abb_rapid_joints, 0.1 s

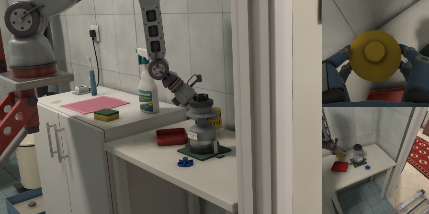R joints 36 62 115 0 -38 89, 693 -363 73, 53 -38 -76, -57 -82 1, 85, tips 19 -51 147, 18 49 146, -18 51 147, -18 -51 147. Torso joints 553. Base. Camera -301 -1610 525, 52 82 -25, 83 -55 -8
MoveAbsJ [35.9,62.1,114.5,-0.4,-37.6,89.1], vmax, fine, tool0;
g_MoveTo 84.5;
Set_thumb [18.8,-51.1,146.6];
Set_index [18.4,49.5,146.4];
Set_middle [-18.4,50.6,146.6];
Set_ring [-18.4,-50.9,146.6];
Set_torso [552.7];
Set_base [0.0,0.0,0.0];

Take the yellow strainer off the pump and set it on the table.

MoveAbsJ [36.0,65.4,112.7,-0.5,-39.2,89.1], vmax, fine, tool0;
g_MoveTo 69.5;
Set_thumb [18.4,-17.1,141.7];
Set_index [18.4,-0.3,134.3];
Set_middle [-18.4,0.3,135.4];
Set_ring [-18.4,-0.4,135.3];
Set_base [0.0,-0.1,0.0];
